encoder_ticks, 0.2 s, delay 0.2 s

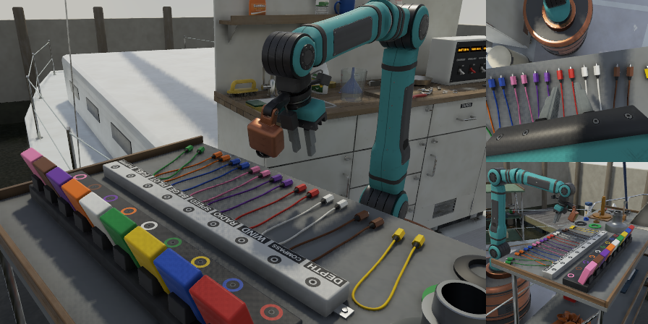R joints 15 0 98 0 102 -1, 567 -135 130, -33 8 -94, 24 97 0, 29. Camera 1389 131 436, -83 -42 -37, -46 89 0
2217,2050,3161,2046,3203,2034,29

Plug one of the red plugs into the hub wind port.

2257,2089,3206,2056,3215,2062,29
